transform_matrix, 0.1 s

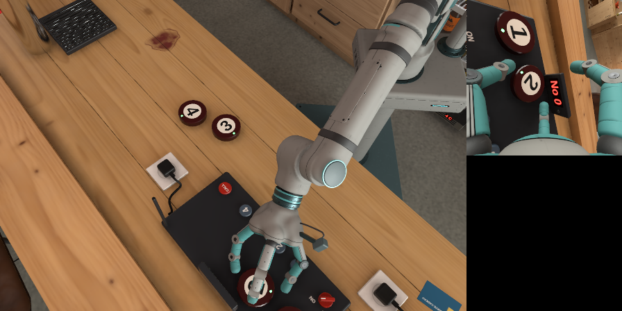R 745 -416 89, 78 -24 -58, 3 -91 40, 111, tips 0 -68 179, 54 31 179, -57 32 179. Camera 896 -460 926, -48 -3 -88, -8 100 0
matrix: 0.630 0.025 0.776 0.745 0.328 -0.915 -0.236 -0.416 0.704 0.403 -0.585 0.089; gripper: 0.111; thumb: 0.000 -0.068 0.179; index: 0.054 0.031 0.179; middle: -0.057 0.032 0.179

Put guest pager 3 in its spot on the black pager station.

matrix: 0.647 -0.003 0.762 0.711 0.306 -0.915 -0.264 -0.419 0.698 0.404 -0.591 0.111; gripper: 0.097; thumb: 0.000 -0.067 0.179; index: 0.058 0.034 0.179; middle: -0.058 0.033 0.179
